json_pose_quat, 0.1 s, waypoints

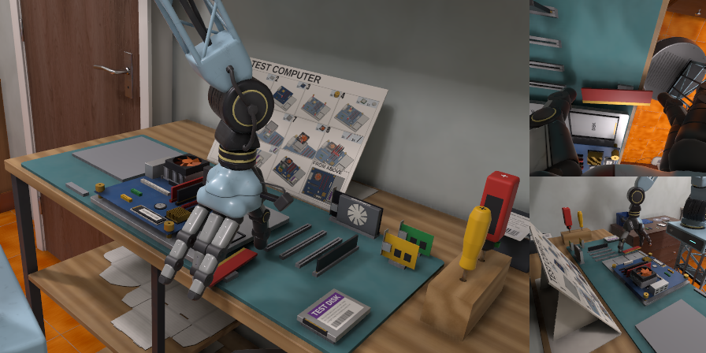R 509 24 39, 1 0 -100, -95 -32 -1, 144, tips 0 -85 175, 30 125 156, 0 82 178, -30 125 157. Base. Camera 79 -598 514, 57 72 -39, 80 -59 8
{"arm": {"position": [0.509, 0.024, 0.039], "rotation": [0.004, -0.811, 0.584, -0.002], "gripper": 0.144, "thumb": [0.000, -0.085, 0.175], "index": [0.030, 0.125, 0.156], "middle": [0.000, 0.082, 0.178], "ring": [-0.030, 0.125, 0.157]}, "base": [0.000, 0.000, 0.000]}

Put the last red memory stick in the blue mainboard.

{"arm": {"position": [0.509, 0.024, 0.034], "rotation": [0.008, -0.812, 0.583, -0.006], "gripper": 0.145, "thumb": [0.000, -0.086, 0.176], "index": [0.030, 0.125, 0.157], "ring": [-0.030, 0.124, 0.157]}}
